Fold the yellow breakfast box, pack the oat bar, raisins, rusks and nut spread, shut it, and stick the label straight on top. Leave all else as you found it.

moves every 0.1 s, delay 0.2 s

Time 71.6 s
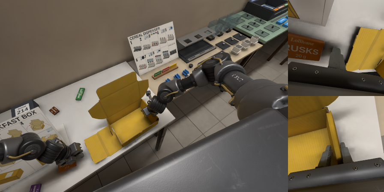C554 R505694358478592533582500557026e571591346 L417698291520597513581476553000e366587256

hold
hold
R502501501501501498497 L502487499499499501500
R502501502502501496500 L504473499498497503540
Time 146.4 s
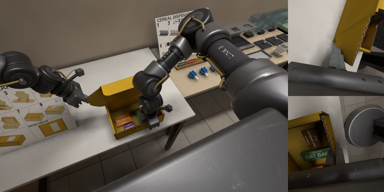C554 R507662321500600500540500409003e544559356 L443633334543588521553494416000e379538281

L536500496517476486500
L535499505518475484500
L531499512519475485500
L526499520518475488500e516571499
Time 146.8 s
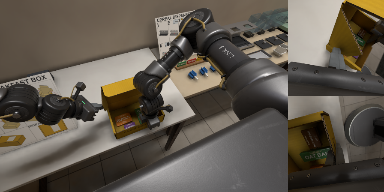C554 R507662320500600501540501408003e544559356 L455633330542572555578501438000e371550275

L520500525516476492500e525567502
L513501528511478496500
L507502529507479498500
L501501530504482499500
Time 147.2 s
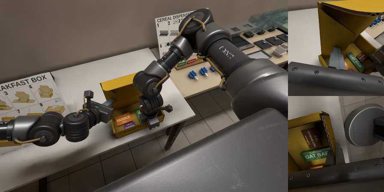C554 R507662321500600500539500408003e544559356 L464633338528551581595500468000e377576275

L497501526502485499500
L496499518501491500500
hold
hold
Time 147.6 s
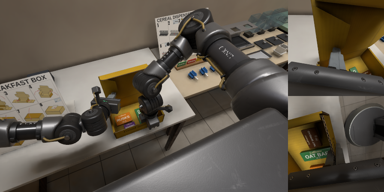C554 R507662321500600501538500408003e543559355 L464633348509547588600500491000e387587279

hold
L500500501
R501500499499499500527 L502500494500503500500
L506500482500510500500
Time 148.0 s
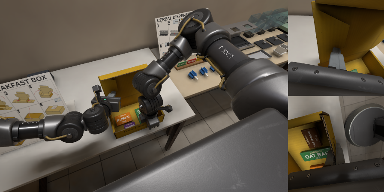C554 R507662321500600501539501408003e543559355 L464633349507547588600500492000e388587279

R500493499 L506500467498518501500
R500480500 L503500454494525503500e464473483
R499466500 L495500448489529505500e461451486
R500457500500499500500 L486500448483529509500
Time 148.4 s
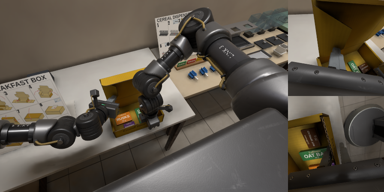C554 R507661320500600500539500408028e543558355 L466633340521549585597501475000e384584278

R503454503500495501470 L480502452477523509534
R514456511501483503500 L483503458471509504500
R524463518501469505500 L493504467467491499500
R532469525502458507500e573476497 L504503477466476495500e534459530
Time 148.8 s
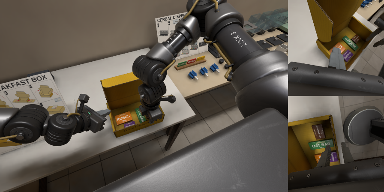C554 R508644322499600500544501410030e546545356 L461633321541569560583499444000e372561275

R535475528502453508500e583484491 L512503486468466492500e540472531
R536476529502450508500e587490484 L515503489469461491500
R534476528502448508500e581493477 L515502490469460491500
R528477529503448509500e568496475 L516501490470459491500
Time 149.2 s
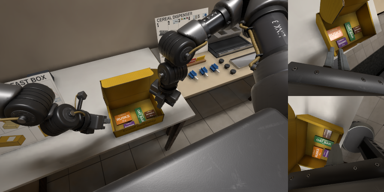C554 R520631331489599499585509449000e571535355 L462634312533586537594472482019e381544284

R520479531504448510500e552497477 L518502490471458491500
R508479536506447511500e531496484 L519503494476456494500
R497482538507447512500e512497493 L518506499481455498500
R488484539507447513500e498495501 L518506503486454502500
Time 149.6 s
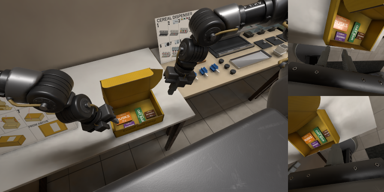C554 R530622344479597492596522517000e600533346 L469635309529594518581466547034e394538292

R484485539507447514500e487493506 L518506505488453505500
R482485539507448514500 L518506504489454506500
R481485538508449515500 L518506504489454506500
R481485538508448515500 L519507503489453505500
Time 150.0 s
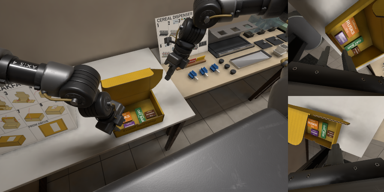C554 R526616359470594482554532577000e601531345 L477637310516598514536481591034e410538299

R483488537507450514500 L517509503489455505494
R484500532507457512500 L514521502491464504500
R486517523506467509500 L510535501494475503490
R489537510503480505500 L505543500497487502500
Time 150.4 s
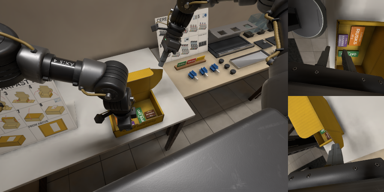C554 R518610374469590468485528595000e585527351 L484641311503600504476497597029e427542303

R492548501 L502541500
R495547496 L501535500e503533498
R497537496 L501527500e500529497
R498521497 L500516499
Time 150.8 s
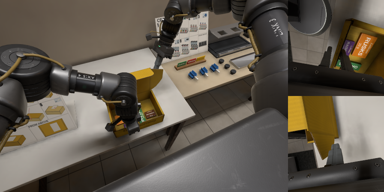C554 R514625378472589464461524589000e571533355 L486657311500600500460500592024e434555304

hold
hold
L500499500
hold
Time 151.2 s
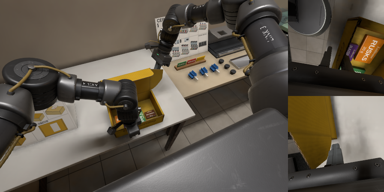C554 R514633377471589464461523589000e569539356 L486663311500600500460500592024e434563303

R500500500
hold
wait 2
L500500500500500500476
hold
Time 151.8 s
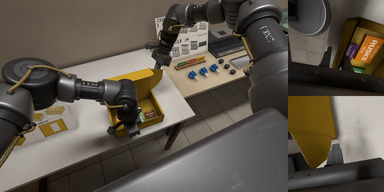C554 R514633377471589465461523589000e570539356 L486663312500600500461500592024e434563303

hold
hold
hold
hold
hold
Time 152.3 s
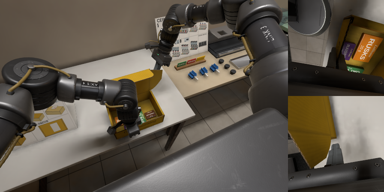C554 R514633377471589465461523589000e570539356 L486663312500600500461500592003e434563303

hold
R504500495502502502500
R511500487504504504500e538506493
R516500478506508507500e562508487
R517500473510512510500e572511478
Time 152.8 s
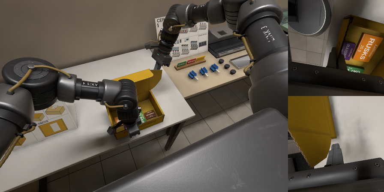C554 R514633377470589466462522590000e572539356 L486663312500600500461500592003e434563303

R511500470511517513500e576513472 L500499500
R502499467509521515500
R491499467505524518500
R481500468502525521500
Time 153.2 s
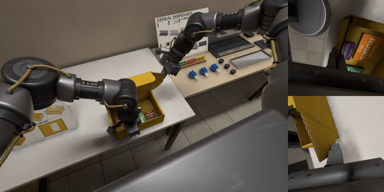C554 R520633367455588482475507597000e598543348 L486662311500600500461500592003e434563303

R474499475502524524500
R470499483503524525500
R468499491504524523500
R468499499504524519500
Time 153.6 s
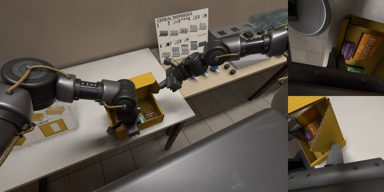C554 R514634356431572507508498600000e616555338 L486663312501600501461500592003e433563303

R469500506504524515500
R471500513503522510500e471535512
R476501518502519505500
R481500521501517502500
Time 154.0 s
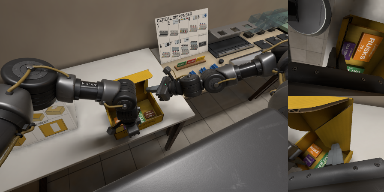C554 R502633355422551536541499591000e614570336 L486663312500600500460500591003e433563303

R487501517501512501500
R493500510501506501500
hold
hold
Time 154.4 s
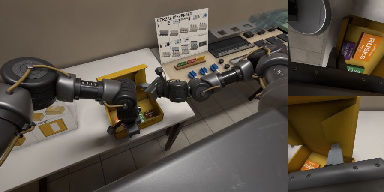C554 R495633362430547554561500579000e604578341 L486662312500600500459500591003e434563303

R499499500500500500500
hold
hold
R506500488500493500500 L500501499500501500527
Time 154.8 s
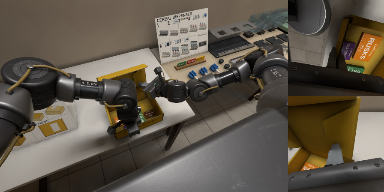C554 R494633363431547555562500578000e603578341 L486662312500600500460500591003e434563303

R514500476500485499500 L500498499
R528500468499477495500 L501487499
R539501465497471490500 L501473500
R550501470495469482500e538447482 L500458501
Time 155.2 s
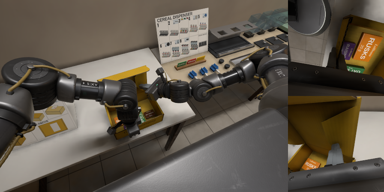C554 R497633358427547549555500583000e608576339 L486662312500600500460500591003e434563303

R555502478491471476540 L499449500500500499514
R552504495484483471540 L499444501500500497500
R546508511477499468540 L499444502501500493500e478461497
R534509526473514468540e463470530 L500443504501500490500e470463494
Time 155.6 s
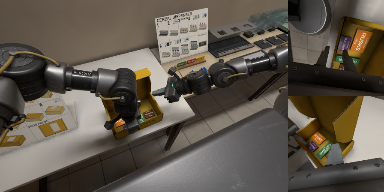C554 R514633347425565516518498598000e622558333 L486647312501600501460500592043e431552304

R523511534472523469540 L500444506501499488500e467468491
R509514541472527472540 L501444505501499487500e464472488
R498513546473528476535 L501442508502499486500e463473486
R487515547475526481500 L500445515501499484500e462481485
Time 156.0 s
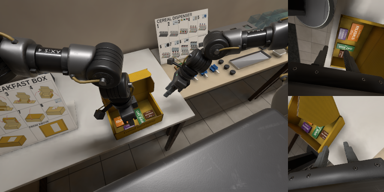C554 R529637355458590494533521592049e611547342 L486625313512599502460503592044e421538302

R479516545478523486500 L498452524499499483500e464491486
R472517539481520489500 L494466534496498483500e470502489
R468518532483518490500e409521511 L492480541494497484500
R461517519487515492500e414526504 L492491548494497485500
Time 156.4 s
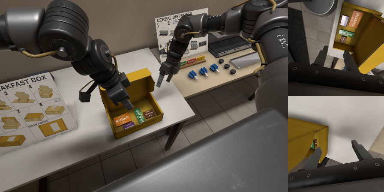C554 R525642374477593472568536564084e581547355 L486602319533594504460510591044e406530296

R452516505491511494500e424527495 L491498551493498486500
R449516489494507497500 L491502552493498486500
R449516479 L491503552493497486500
R451515475 L493509541494497489500
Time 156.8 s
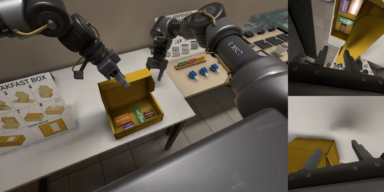C554 R510649381480589459583538540084e548557356 L483597337552585498461526588044e402534295

R452514474 L497517524496498493500
R458512476 L502523507498499496500
R464509479 L503524496
R478505487 L502518493
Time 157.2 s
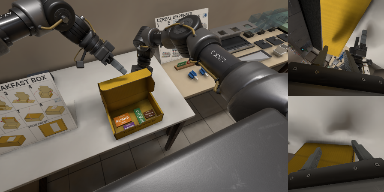C554 R490655372479588457585538537084e535563353 L480601353565576492464540584044e410540299

R491502495 L501509496
L501502499500500501497
hold
L501500500500500500497
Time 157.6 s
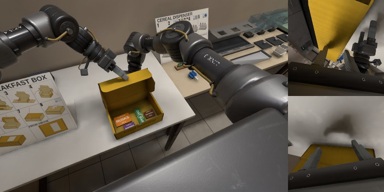C554 R480658367480588457585538537084e530566351 L481608352566574492464541584044e409546299

hold
hold
L502506490507499504495
R500500500 L504511480515498507492
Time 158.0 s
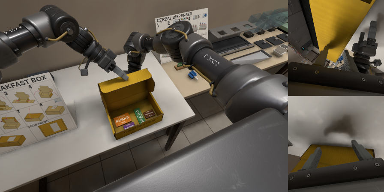C554 R480658367479588457585538537084e530566351 L481608352566575492464541584041e409546299

L507514473521498509500e463509486
R499500498 L508515472524499510500
R501500494 L510517473524500511500
R503500490 L511519474524500511500
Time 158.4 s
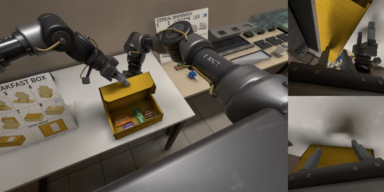C554 R480658367479588457585538537084e530566351 L482611346560580506460523588033e399549295

R504500487500499500500 L511521476524500511500
R504500487 L511523477525500512500
R503500487 L509524479525500512500
R503500488499499500500 L509525479525500512500e527518512
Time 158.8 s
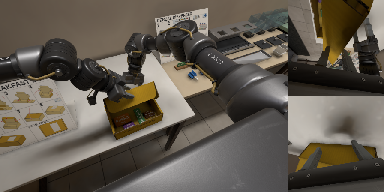C554 R480658363480588457585538537084e534565353 L487617336548581534458486590034e395551293

R502500492 L508526482525500512500e533523512
R501500497 L507525485524500511500e535529509
L505522488519500509500e529529506
L504518490512500506500
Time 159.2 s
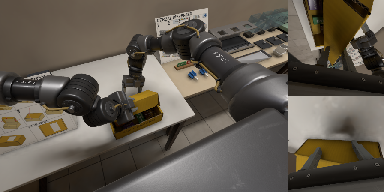C554 R482658359480588457584538538084e539565354 L491626328535571561463450578033e405558297

L503517492506500504500
L503516493
L502514494495500498500
L502511494486500494500
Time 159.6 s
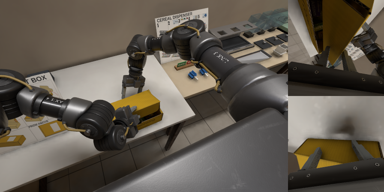C554 R482658359480588457584538538084e539565354 L492634323529560574469433567034e414569299

L501510495479500490500e477492495
L502510496474500488500
L501510497473501488500
L502509497475501489500
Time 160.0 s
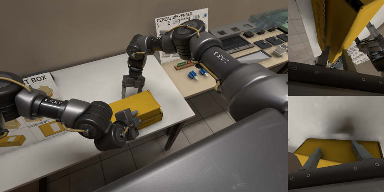C554 R482658359480588457584538538084e539565354 L493639321533569565464446576033e410568298

L501506498485500493500
hold
L500500499
hold
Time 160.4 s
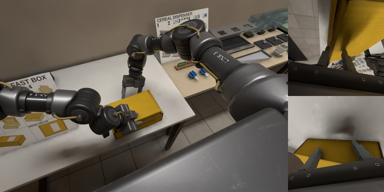C554 R482658359480588457584538538084e539565354 L494642320544580541459477588033e402568295

hold
hold
L500500500499500500500
R500499499 L501502500496501498500
R500499499501500500500 L501507499488501495500
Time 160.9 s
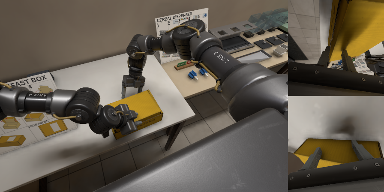C554 R482658359480588457584538538084e539565354 L494642320545580541459478588033e402568294

L501512499481500492500
L500513499482500492500
L500512500488500494500
L500507500
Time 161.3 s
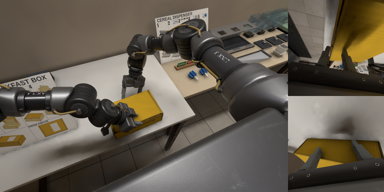C554 R482658358480588457584538539084e539565354 L494645319551582526458497591033e400569293

hold
hold
hold
R499488503 L500489500
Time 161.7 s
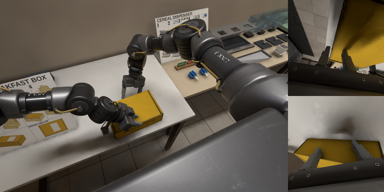C554 R482658358480588457584538539084e539565354 L494647319554582520459505591033e399572292

R497474506 L498476498499500501467e499477505
R495458510 L486469492498500505500
R496452511501503501460 L470472483496500511500
R499458516505514505460 L456480476495500516500
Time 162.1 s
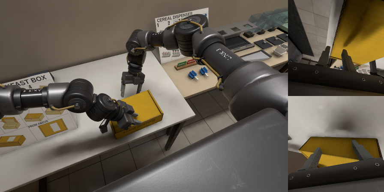C554 R481651360480588457584538539084e540562354 L494642319553582520458505591029e398568292

R504470521510526511460 L448488472494500518500e492456500
R510481524513535517500 L446494470493500520500
R512485526514539521461 L446494470492501520500
R512488525511540525500 L446493470492501520500
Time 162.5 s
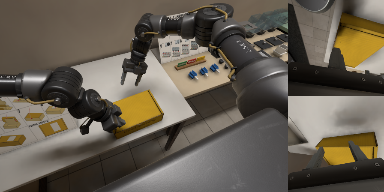C554 R481636367463589473588543522062e554555357 L476634309535593514457503590000e395552293

R511487524508539529500e578535473 L445493470493500519500
R511486523505536533500e570537467 L451494474494500517500
R513485523504533537500e557540464 L462495480495500514500
R516486522502528538500 L478497489
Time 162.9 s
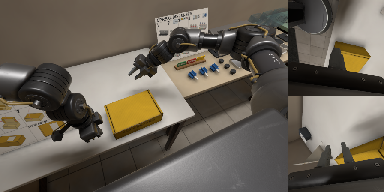C554 R485631377431571513570570486030e588566351 L455632297510599504457501590000e393539291

R517487520500524538500 L492499496499501504500
R514489517500518533500
R510492512500513525500
R506496506501507514500
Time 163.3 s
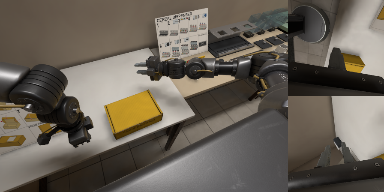C554 R491625385415531543519593469030e606582338 L447631293500600501458500591000e393534290

R502500501
hold
hold
hold
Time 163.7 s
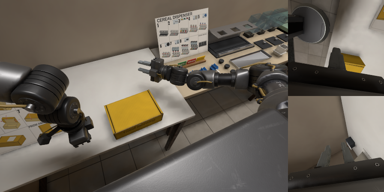C554 R493623388415517550500595469030e608589333 L447631293500600500458500591000e394534291

hold
R499501500
hold
hold
hold
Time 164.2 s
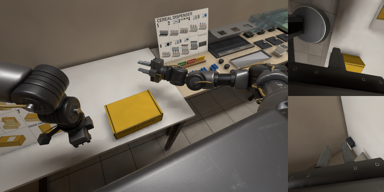C554 R493624388415516550500595469030e608590333 L447631293500600500458500591000e394534291

B501500504
B505500515
B510500530
R497500501 L498501500 B515501546
B518501559
